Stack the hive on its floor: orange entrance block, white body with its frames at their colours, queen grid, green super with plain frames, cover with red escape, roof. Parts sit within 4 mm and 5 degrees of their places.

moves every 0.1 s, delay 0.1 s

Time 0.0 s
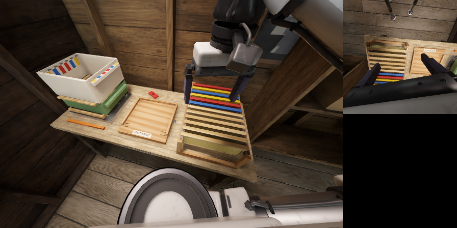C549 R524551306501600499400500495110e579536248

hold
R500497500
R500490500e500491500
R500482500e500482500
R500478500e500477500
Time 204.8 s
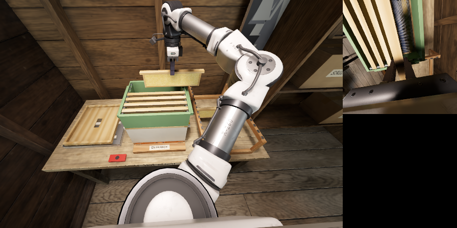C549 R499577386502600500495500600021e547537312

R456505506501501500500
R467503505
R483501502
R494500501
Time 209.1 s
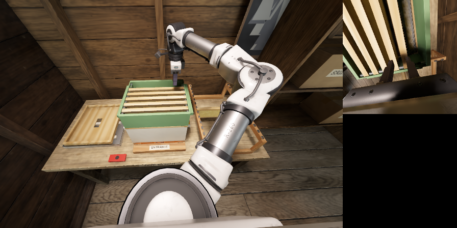C549 R508592387501600500496500600032e554544310

R554508496
R554510495
R554514495
R552519496
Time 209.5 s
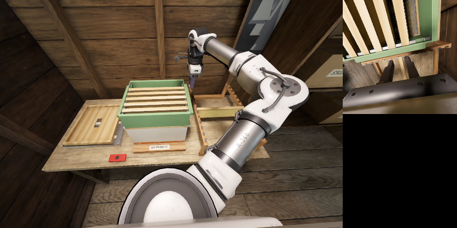C549 R531596385501600500495500600032e564547301

R547527497e515511486
R540536497
R531543497
R522548498
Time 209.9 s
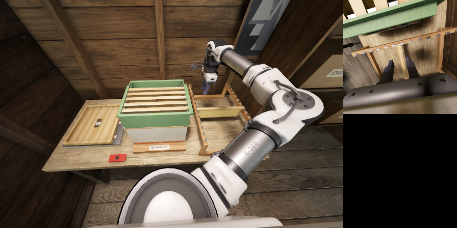C549 R551607383501600500495500600032e571552295

R514546499
R507537500
R502524500
R500511500
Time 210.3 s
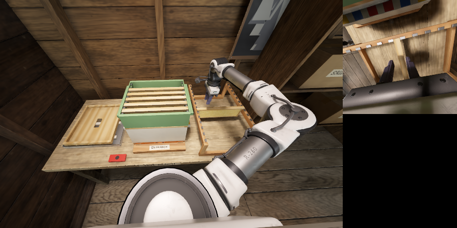C549 R558625382501600500495500600032e574562294

hold
hold
R511501500
R524503501
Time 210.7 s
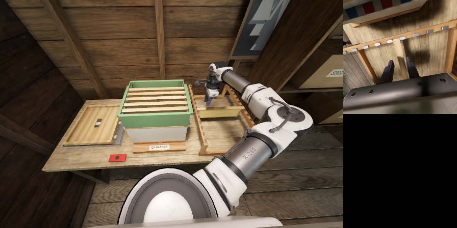C549 R558628382501600500495500600032e574563294

R538505502
R544507503
R546510502500500499500
R541514502
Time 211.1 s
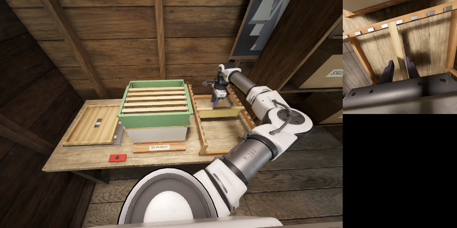C549 R571630383501600500495500600032e575565293

R530521501
R518526501
R508526501
R503522500
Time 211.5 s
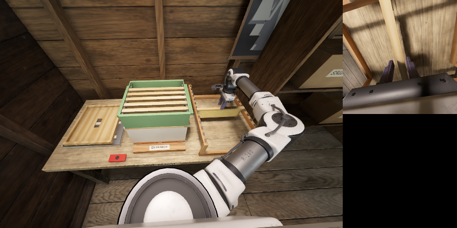C549 R584637383502600500495500600032e575570294

R500513500
hold
hold
R500500500501500500468
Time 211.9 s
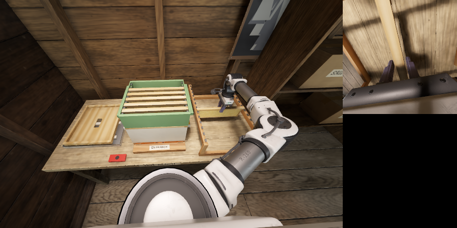C549 R585644383502600500495500600032e575574294

hold
hold
hold
hold
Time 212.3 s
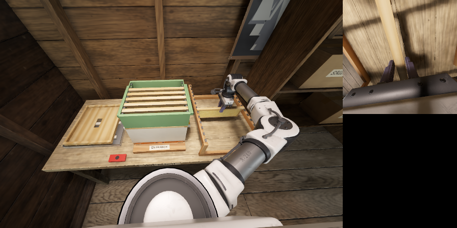C549 R585644383502600501495500600022e576574294

hold
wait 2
R500486500
R500471500
R500455500
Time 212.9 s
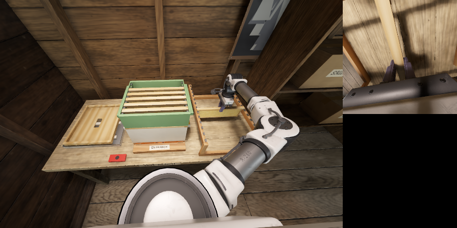C549 R585642383502600500495500600021e576573293

R500447500
R500443500
R500443500
R499443500
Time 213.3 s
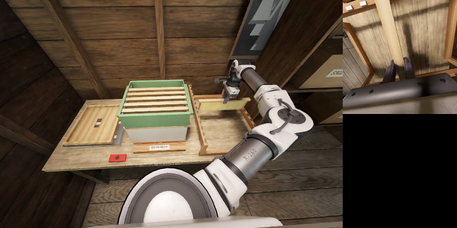C549 R585622383502600501495499600021e575563293

R497443500
R493444501
R488445502
R480448503
